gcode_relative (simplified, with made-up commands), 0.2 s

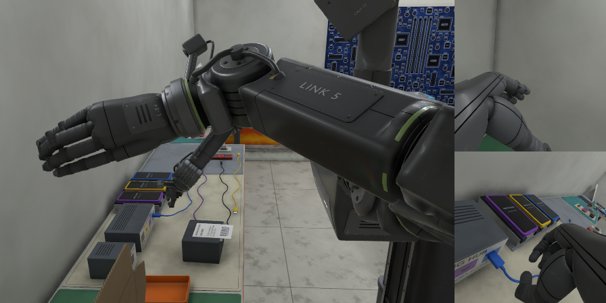R 533 -421 89, 24 -6 -97, 34 -93 14, 7, tips 14 25 90, 15 54 92, 5 36 62, -8 34 56, -18 33 50. L 465 274 541, 70 -44 -57, -63 -75 -19, 81, tips 13 10 103, 18 -89 104, 3 -89 105, -11 -90 102, -24 -88 86. Base. Camera 280 681 681, 5 -94 -34, -100 -5 -1

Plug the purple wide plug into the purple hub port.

T1 G91 G1 X-5.3 Y1.6 Z9.1 A-1.3 B-1.0 C7.4 S6.9
